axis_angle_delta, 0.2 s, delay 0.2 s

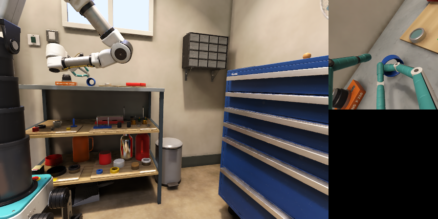R 495 -203 925, 90 -31 -32, -37 -13 -92, 20, tips 0 -35 199, -4 6 199, -2 -6 197. Base. Camera -746 -520 849, 98 -18 -13, -18 -98 3

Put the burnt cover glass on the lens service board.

position: 0.2 -0.2 0.4; rotation: 0.49 0.85 -0.18 10.0; gripper: 5.5; thumb: 0.0 -0.1 0.1; index: 3.6 1.2 0.1; middle: -2.9 2.4 0.2
base: 0.0 0.0 0.0
